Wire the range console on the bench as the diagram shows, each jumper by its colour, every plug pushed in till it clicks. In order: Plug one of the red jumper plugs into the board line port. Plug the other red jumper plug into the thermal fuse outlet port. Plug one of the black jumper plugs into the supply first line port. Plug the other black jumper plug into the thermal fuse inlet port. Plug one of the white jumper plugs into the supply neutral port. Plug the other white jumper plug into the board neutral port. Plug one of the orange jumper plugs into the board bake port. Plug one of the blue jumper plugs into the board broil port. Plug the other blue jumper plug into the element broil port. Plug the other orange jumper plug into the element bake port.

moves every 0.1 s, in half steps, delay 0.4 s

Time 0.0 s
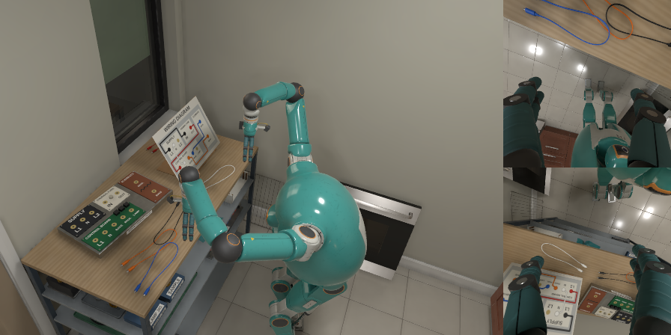C540 R518768597499600500494500400126t500425646i512574647m488574647e566729651 L465794507501600500505500600126t500575645i512426647m488426647e500749443

hold
R503492500e515484492 L500490500e497504500
R506474500500500503500e538454477 L503470500500500503500e496502501
R507456499e559424461 L506450500e500492506
R507446499500500503500e564410449 L504442499500500503500e505480509
R504446499e556414448 L503444500e508476512
R500458500e531432465 L500458500500500500500e513476512
R494470502e510446484 L497472500e515478514
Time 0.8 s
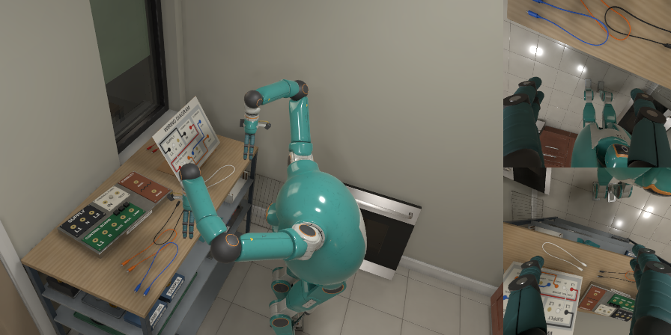C540 R518764597498600500494500400126t500425646i512574647m488574647e570724649 L465789507499600500505500600126t500575645i512426647m488426647e500749443

R489486502500500497500e498454489 L493492501500500497500e517486517
R489502502e488476492 L493512501500500494500e506504513
R493510501500500497500 Le497512505
L497512500499500498500
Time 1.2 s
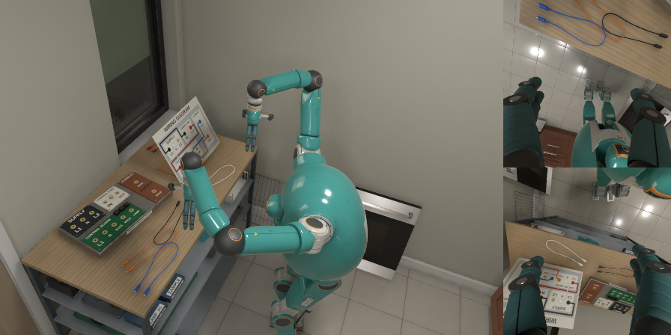C540 R519753597497600500494500400126t500425646i512574647m488574647e581707639 L466778507498600500505500600126t500575645i512426647m488426647e502744445

R502494499
hold
hold
hold
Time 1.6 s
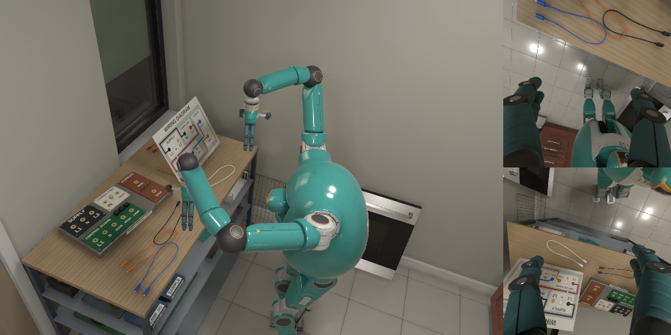C540 R517754597500600500494500400126t500425646i512574647m488574647e579701637 L465780507502600500505500600126t500575645i512426647m488426647e503744448

hold
hold
hold
hold
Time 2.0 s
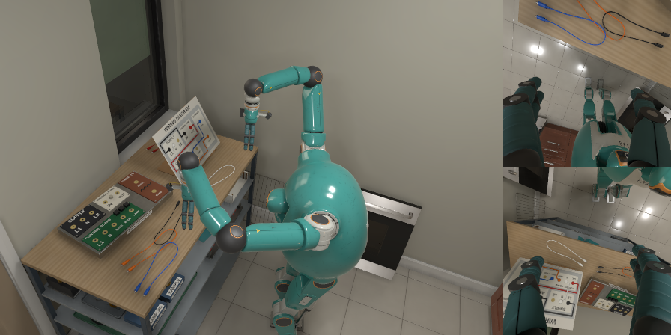C540 R518753597499600500494500400126t500425646i512574647m488574647e580701637 L465779507501600500505500600126t500575645i512426647m488426647e503743448

hold
hold
hold
L502534493499510496500t500494500i500506500m500506500e504502489
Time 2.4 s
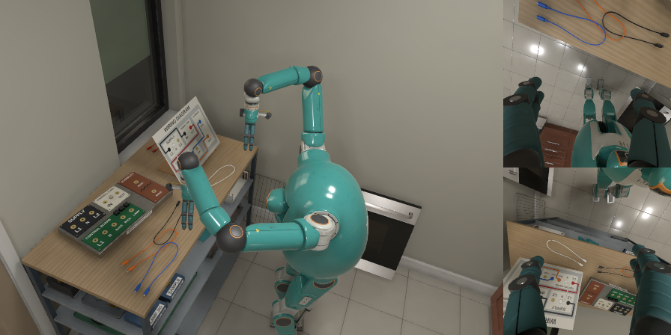C540 R518753597499600500494500400126t500425646i512574647m488574647e580701637 L465779507501600500505500600126t500575645i512426647m488426647e503743448

L503568482496522493500t500488500i500512500m500512500e508502479
L507578457494530490500t500488500i500512500m500512500e512510468
L514570434492534488500t500490500i500511500m500511500e516520457
L518562418492532485500t500493500i500511500m500511500e520526447
L519550406492526488500t500495500i500511500m500511500
L517536408491514489500t500495500i500511500m500511500
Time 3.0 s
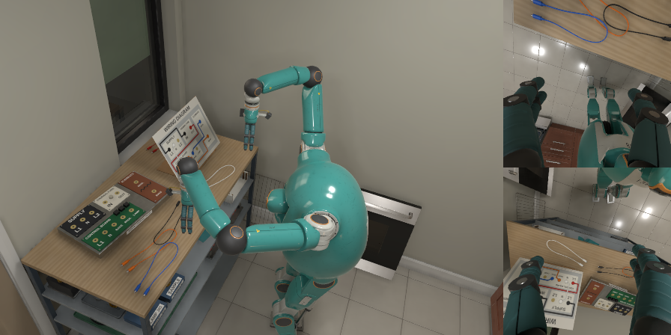C540 R518753597499600500494500400126t500425646i512574647m488574647e580701637 L465786505504600498513501599119t500569646i512433647m488433647e504744446

L518530415491506489500t500494499i500511497m500511497
L516524427492502491500t500492500i500511493m500511493
L512516444492500491500t500492500i500512487m500512487
L506508471t500491498i500512487m500512487
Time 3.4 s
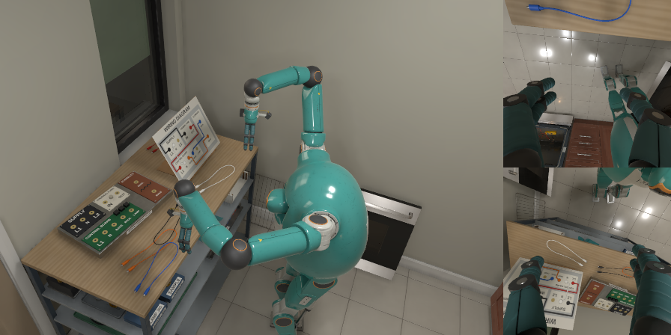C540 R518753597499600500494500400126t500425646i512574647m488574647e580701637 L469800488512599491536504593094t500558646i512447647m488447647e509748435

Lt500491494i500511491m500511491
Lt500491491i500510496m500510496
Lt500490487i500509498m500509498
L500498500t500489489i500506499m500506499
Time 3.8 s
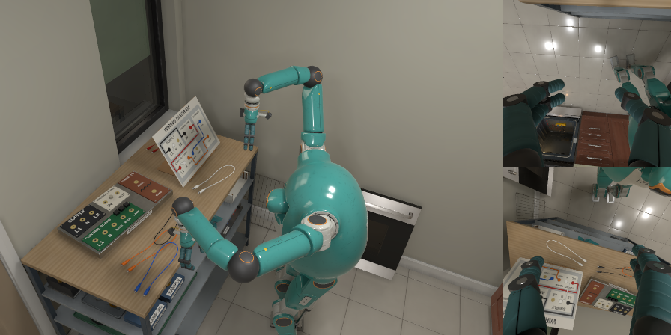C540 R518753597499600500494500400126t500425646i512574647m488574647e580701637 L473805472519597485539507592070t500550646i512462640m488462640e514751427

Lt500491493i500505500m500505500
Lt500493497i500504500m500504500
Lt500495499
Lt500495500 B500500499
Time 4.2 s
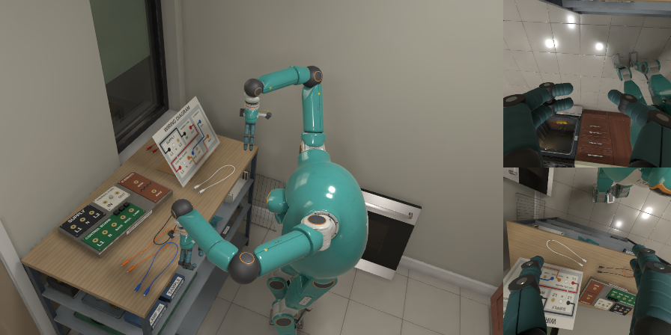C540 R518753597499600500494500400126t500425646i512574647m488574647e580701637 L473806471520597484539507592044t500537636i512475631m488475631e514751427

Lt500497500 B503499492
Lt500492498i500505498m500505498 B507498480
Lt500496500i500501500m500501500 B511497467
Lt500494498i500505498m500505498 B514496455
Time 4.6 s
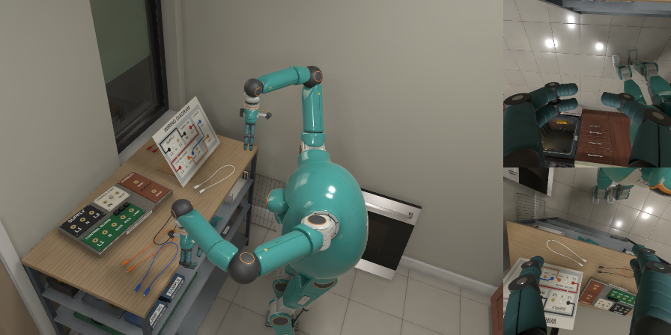C540 R518753597499600500494500400126t500425646i512574647m488574647e580701637 L473806471519597484539507592029t500527629i512480630m488480630e514751427

Lt500500501i500498501m500498501 B518495445
B521494437
B522493432
B523493427
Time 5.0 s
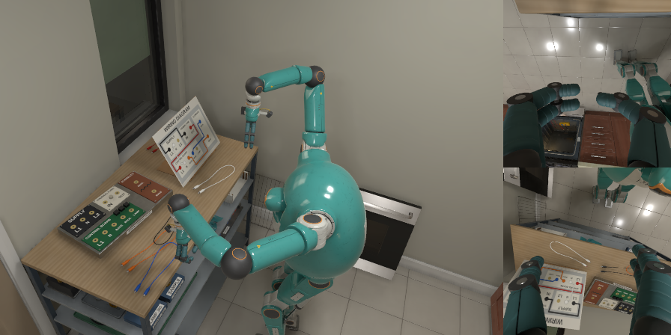C540 R519753601499600500489500401126t500425646i512574647m488574647e583701639 L467805478518597483544507589019t500520628i512483630m488483630e505751432

B524492424
B525492424
B524493428
B522494433
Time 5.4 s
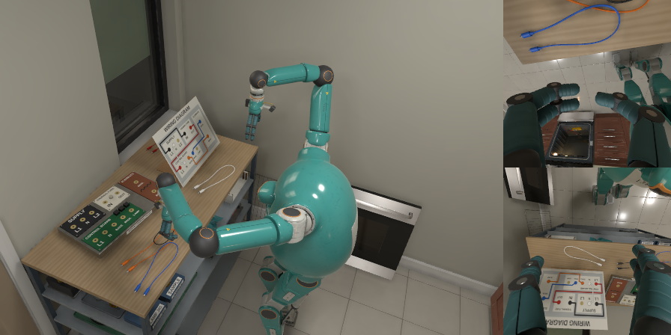C540 R524753616499600500470500405126t500425646i512574647m488574647e594701641 L450806505515597480560507580020t500520629i512482630m488482630e479751452

B520494438
B517495447
B513496457
B510497469
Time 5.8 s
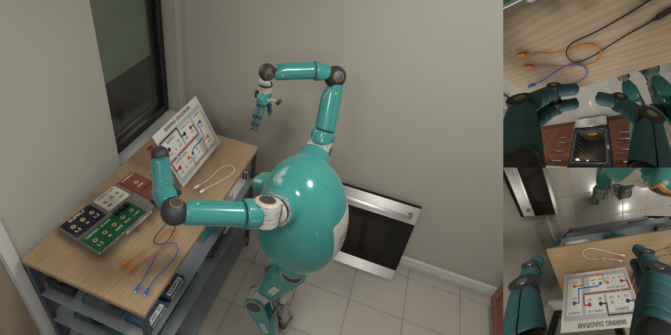C540 R533753633499600500449500414126t500425646i512574647m488574647e607701641 L436806541510597477577507564021t500520629i512482630m488482630e453751483

B506498481
hold
B500500498
B501500498
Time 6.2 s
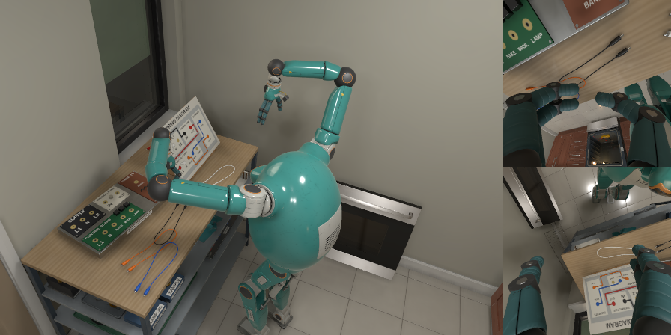C540 R543753644499600500436500423126t500425646i512574647m488574647e617701639 L432806569506597475586507550021t500520629i512482630m488482630e438751509

B502500496
B502500495
B502499493
B503499492
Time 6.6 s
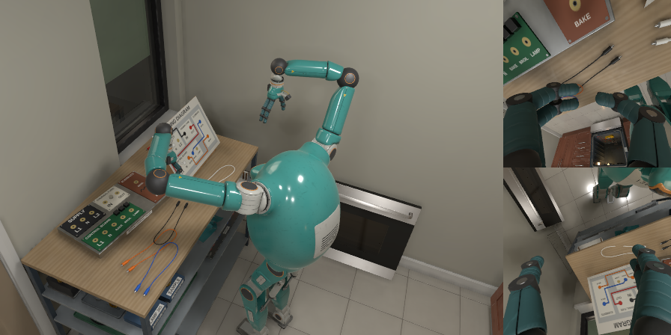C540 R545753646499600501433500426126t500425646i512574647m488574647e619701638 L432805575505597475588507547021t500520629i512482630m488482630e436751515

B503499491
B504499489
B504499488
B504499487
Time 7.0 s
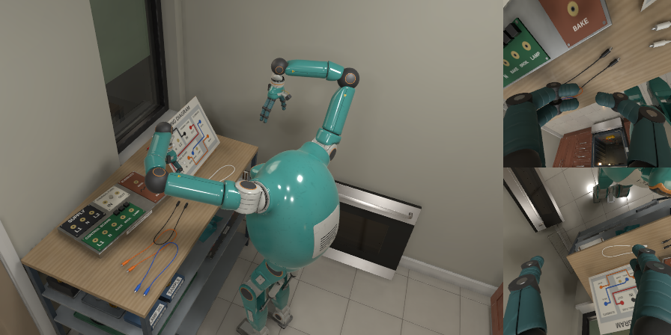C540 R546753646500600501432500427126t500425646i512574647m488574647e620701638 L431806578505597475589507546021t500520629i512482630m488482630e435751518

L500500500 B504499486
B505499485
B505499484
R498500501 B506499484
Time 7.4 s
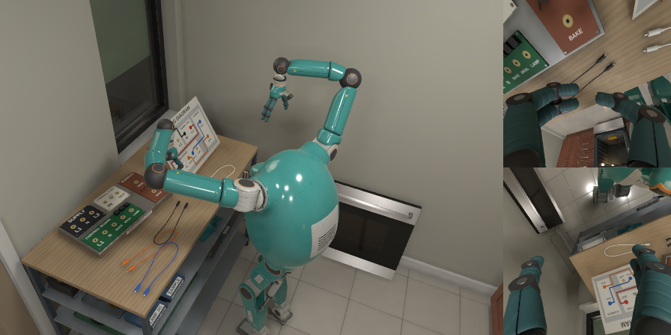C540 R548753648499600501430500429126t500425646i512574647m488574647e622701637 L431806583504597475590507543021t500520629i512482630m488482630e433751523

B506498483
B505498483
B505498483
B506499483
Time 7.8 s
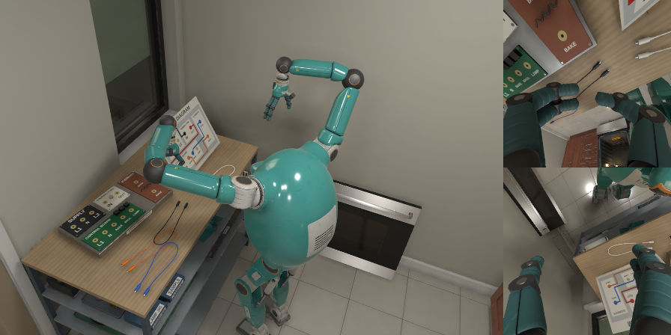C540 R551753650499600501426500432126t500425646i512574647m488574647e624701636 L432805591503597475592507539021t500520629i512482630m488482630e431751531

B506499482
B506499482
B506498483
B505498484
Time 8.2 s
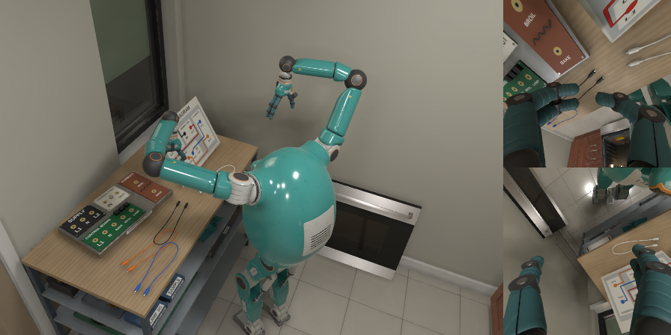C540 R555753653499600501423500436126t500425646i512574647m488574647e627701635 L433806600502597475594507534021t500520629i512482630m488482630e428751540

B505499484
B505499485
B505499485
B504499486
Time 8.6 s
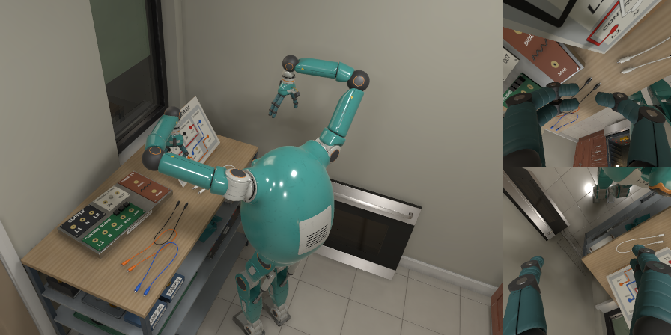C540 R559753655500600501420500440126t500425646i512574647m488574647e630701634 L433806609500597475595507529021t500520629i512482630m488482630e426751549

B504499487
B504499489
B504499490
B503499491
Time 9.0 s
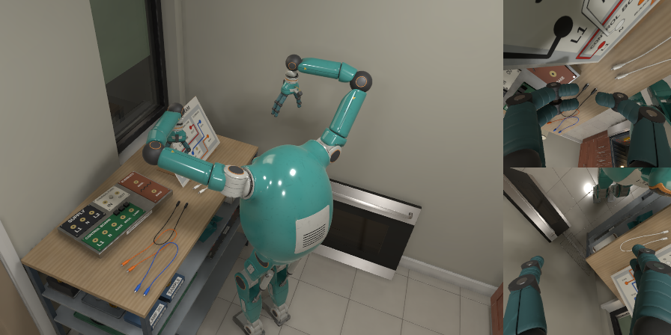C540 R562753657500600501417500444126t500425646i512574647m488574647e632701632 L435806616499597475597507524021t500520629i512482630m488482630e425751557

B502499493
B502500494
B501500495
hold
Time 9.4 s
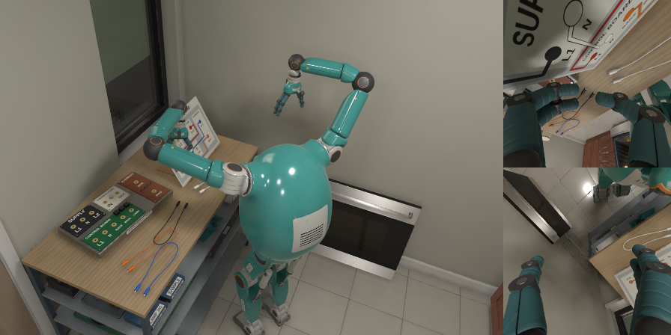C540 R565753658500600501415500447126t500425646i512574647m488574647e634701631 L436805622498597475598507521021t500520629i512482630m488482630e424751564

B501500499
hold
hold
hold
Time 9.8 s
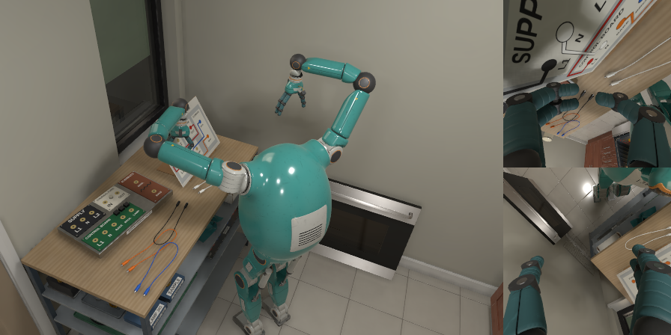C540 R567753659500600501414500449126t500425646i512574647m488574647e635701630 L437805626498597475598507519021t500520629i512482630m488482630e424751567

hold
hold
hold
hold
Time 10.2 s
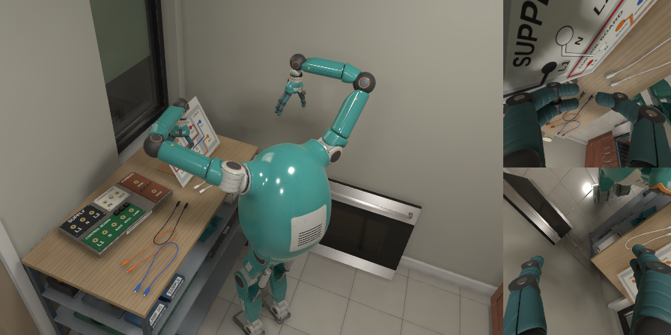C540 R567753659500600501414500449126t500425646i512574647m488574647e635701630 L437806626498597475598507519021t500520629i512482630m488482630e423751567

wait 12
B500500499
B502497490
B505492475
B509487458
B511483445
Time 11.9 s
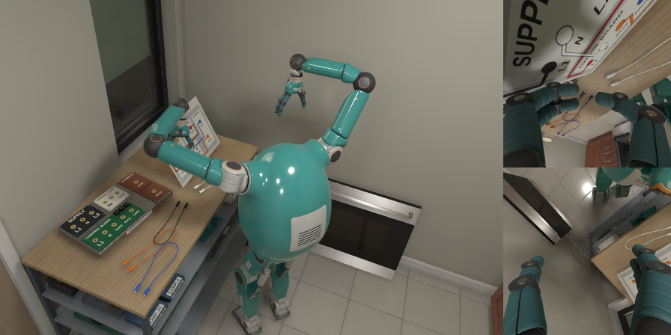C540 R567753659500600501414500449126t500425646i512574647m488574647e635701630 L437806626498597475598507519021t500520629i512482630m488482630e423751567

B512480437
B513479436
B512481440
B510485450
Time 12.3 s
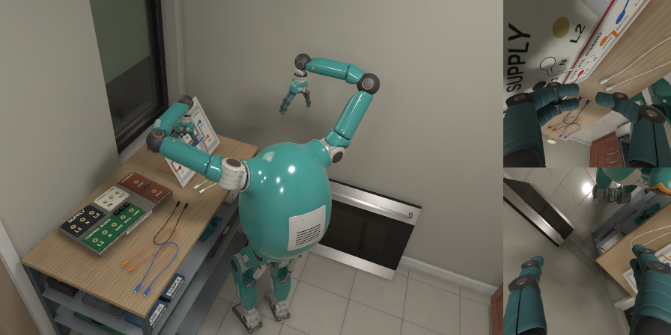C540 R575752661500600501410500455126t500425646i512574647m488574647e641701628 L443806637496597476599507512021t500520629i512482630m488482630e425751580

B507489466
B503495483
B502498490
B506499481
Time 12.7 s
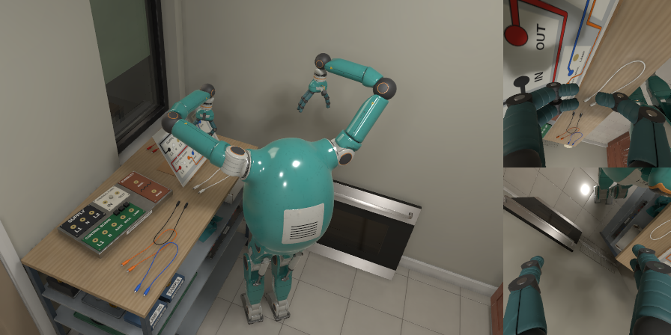C540 R598753665500600501404500473126t500425646i512574647m488574647e656701619 L464805667491597476599507493021t500520629i512482630m488482630e435751613

B513497464
B519494449
B522492440
B523491436
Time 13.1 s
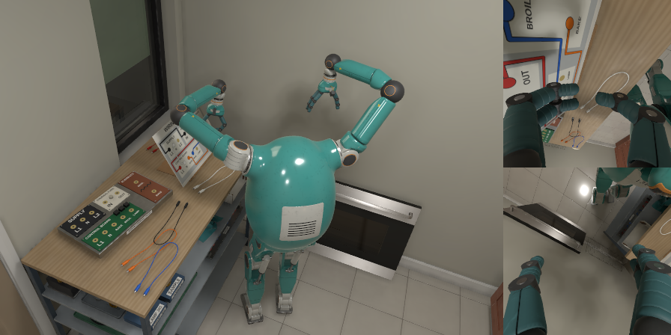C540 R606753665500600501402500480126t500425646i512574647m488574647e661701615 L473805676489597477599507485021t500520629i512482630m488482630e441751625

B522492438
B519494445
B515495458
B509497474
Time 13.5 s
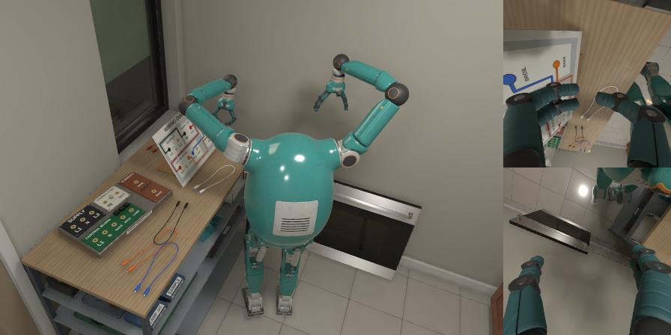C540 R618753666500600501400500494126t500425646i512574647m488574647e666701609 L488806696487597479596507472021t500520629i512482630m488482630e449751650

hold
hold
hold
hold
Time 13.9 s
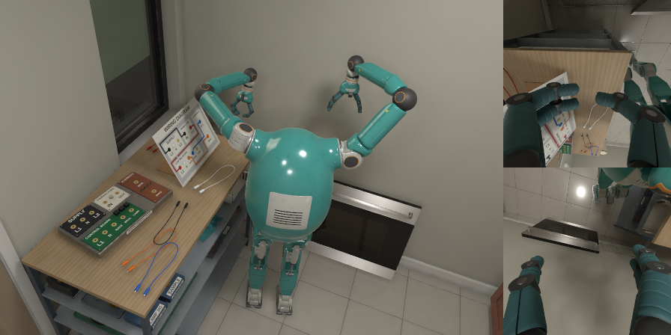C540 R633753665500600501401500511126t500425646i512574647m488574647e670701600 L509806716483597481590507456021t500520629i512482630m488482630e463751677

hold
hold
hold
hold
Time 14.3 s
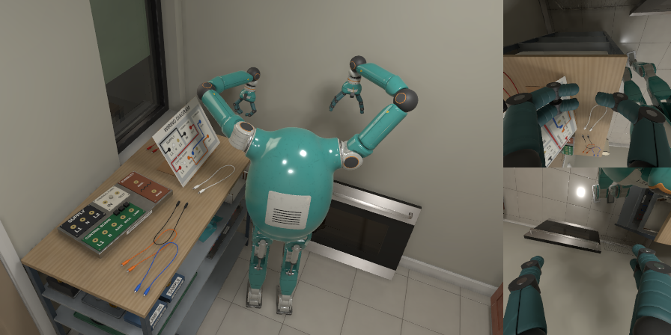C540 R634752664500600501401500513126t500425646i512574647m488574647e670701599 L511805717483597482589507455021t500520629i512482630m488482630e464751679

hold
hold
R503502500 L494456500498498501500e505464493
R508502501e515510505 L487412498496496501500e511426485
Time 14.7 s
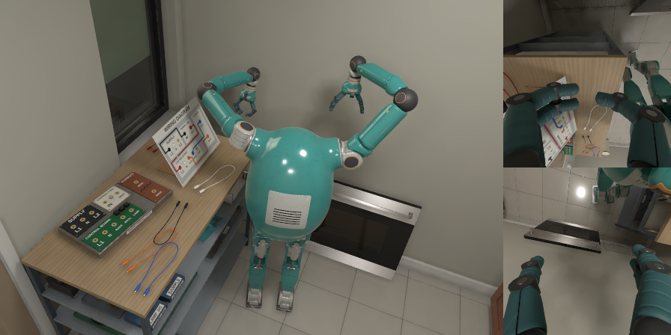C540 R634753664500600501401500513126t500425646i512574647m488574647e670701599 L511806717483597482589507455021t500520629i512482630m488482630e464751679

R516504500e522516507 L473390497490488504500e516412478
R521510503e525518507 L455396497483482507500e520420480
R521510503e527520506 L439416497483480507500e513436478
R521508503e528520505 L427442495483480507500e506452479
